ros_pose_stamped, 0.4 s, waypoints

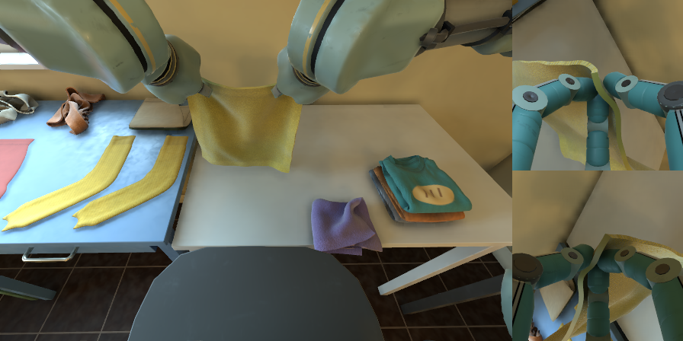R 505 -76 1100, 82 0 -57, -57 0 -82, 1, tips 0 -11 145, 5 6 144, -6 5 144. L 505 126 1100, 82 -1 -58, 58 0 82, 2, tips 0 14 145, 6 -4 143, -5 -3 142. Base. Head 0 49. Camera 103 0 1294, 66 0 -75, 0 -100 0
right_pose: {position: {x: 0.5050, y: -0.0759, z: 1.1001}, orientation: {x: -0.625, y: 0.628, z: -0.328, w: 0.327}}
right_gripper: {position: 0.0014}
right_thumb: {thumb_x: 0.0000, thumb_y: -0.0109, thumb_z: 0.1455}
right_index: {index_x: 0.0047, index_y: 0.0056, index_z: 0.1443}
right_middle: {middle_x: -0.0063, middle_y: 0.0046, middle_z: 0.1441}
left_pose: {position: {x: 0.5051, y: 0.1257, z: 1.0998}, orientation: {x: 0.629, y: 0.627, z: 0.322, w: 0.329}}
left_gripper: {position: 0.0018}
left_thumb: {thumb_x: 0.0000, thumb_y: 0.0140, thumb_z: 0.1455}
left_index: {index_x: 0.0057, index_y: -0.0044, index_z: 0.1433}
left_middle: {middle_x: -0.0048, middle_y: -0.0026, middle_z: 0.1422}
base: {forward: 0.0000, left: 0.0000, turn_left: 0.000}
head: {pan: -0.001, tilt: 0.850}

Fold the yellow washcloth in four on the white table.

right_pose: {position: {x: 0.5049, y: -0.0762, z: 1.1008}, orientation: {x: -0.628, y: 0.626, z: -0.325, w: 0.328}}
right_gripper: {position: 0.0000}
right_thumb: {thumb_x: 0.0000, thumb_y: -0.0010, thumb_z: 0.1399}
right_index: {index_x: -0.0049, index_y: -0.0029, index_z: 0.1369}
right_middle: {middle_x: 0.0052, middle_y: -0.0033, middle_z: 0.1363}
left_pose: {position: {x: 0.5050, y: 0.1260, z: 1.0998}, orientation: {x: 0.629, y: 0.626, z: 0.322, w: 0.329}}
left_gripper: {position: 0.0000}
left_thumb: {thumb_x: 0.0000, thumb_y: 0.0031, thumb_z: 0.1399}
left_index: {index_x: -0.0032, index_y: 0.0016, index_z: 0.1371}
left_middle: {middle_x: 0.0028, middle_y: 0.0019, middle_z: 0.1377}
base: {forward: 0.0000, left: -0.0005, turn_left: 0.000}
head: {pan: -0.001, tilt: 0.848}
